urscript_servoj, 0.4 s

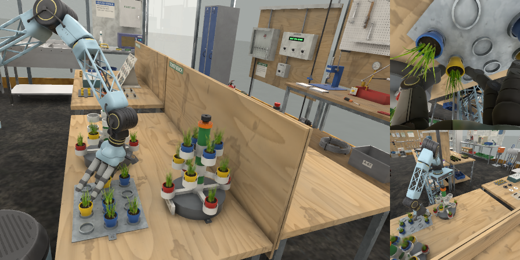R joints 38 52 -28 94 28 58 75, 417 -536 809, -12 25 -96, -89 -45 0, 42, tips 0 -33 176, 30 123 158, 0 32 178, -30 124 158. Torso joints 475. Camera -15 -1368 1408, 69 62 -37, 69 -72 10
servoj([0.6625, 0.9128, -0.4872, 1.6334, 0.4810, 1.0115, 1.3102])
rq_move(185)
set_thumb([0.000, -0.033, 0.176])
set_index([0.030, 0.123, 0.158])
set_middle([0.000, 0.032, 0.178])
set_ring([-0.030, 0.124, 0.158])
set_torso([0.475])

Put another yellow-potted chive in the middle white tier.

servoj([0.6424, 0.8635, -0.5053, 1.6394, 0.4596, 1.0537, 1.3255])
rq_move(212)
set_thumb([0.000, -0.027, 0.175])
set_index([0.030, 0.113, 0.167])
set_middle([0.000, 0.024, 0.176])
set_ring([-0.030, 0.112, 0.167])
